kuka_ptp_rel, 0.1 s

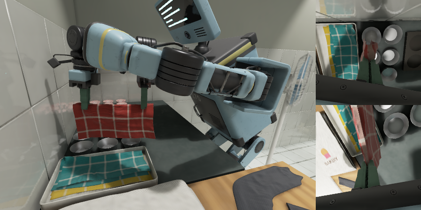R joints 133 -4 -80 85 94 -80 103, 449 170 194, 9 33 -94, -20 -92 -34, 2. L joints 132 19 -82 65 -90 99 -146, 644 129 194, 10 -2 -100, -22 -98 0, 2. Torso joints 318. Base. Camera 543 661 357, -27 -91 -30, -96 27 3

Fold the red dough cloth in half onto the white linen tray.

R: GRIP(0.3)
L: GRIP(0.0)
SET_base({forward 6.0, left 1.6, turn_left 2.36})
